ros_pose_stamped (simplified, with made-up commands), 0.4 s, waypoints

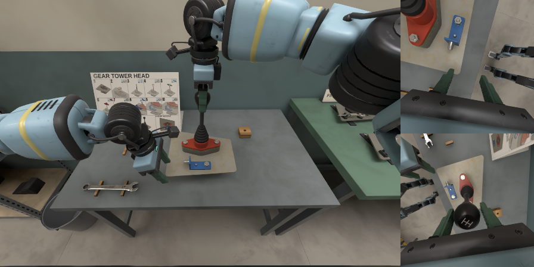R 581 -8 1070, -1 1 -100, 100 -2 -1, 58. L 435 111 915, 2 -26 -96, -100 -5 -1, 60. Base. Head 0 46. Camera 184 0 1336, 70 0 -72, 0 -100 0
right_pose: {position: {x: 0.5806, y: -0.0079, z: 1.0704}, orientation: {x: -0.714, y: -0.700, z: -0.001, w: 0.009}}
right_gripper: {position: 0.0585}
left_pose: {position: {x: 0.4347, y: 0.1106, z: 0.9153}, orientation: {x: 0.719, y: -0.682, z: 0.099, w: 0.089}}
left_gripper: {position: 0.0601}
base: {forward: 0.0000, left: 0.0000, turn_left: 0.000}
head: {pan: -0.001, tilt: 0.799}

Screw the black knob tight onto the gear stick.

right_pose: {position: {x: 0.5806, y: -0.0079, z: 1.0702}, orientation: {x: -0.393, y: -0.919, z: -0.003, w: 0.009}}
left_pose: {position: {x: 0.4348, y: 0.1108, z: 0.9152}, orientation: {x: 0.719, y: -0.682, z: 0.099, w: 0.089}}
base: {forward: -0.0001, left: 0.0001, turn_left: 0.000}
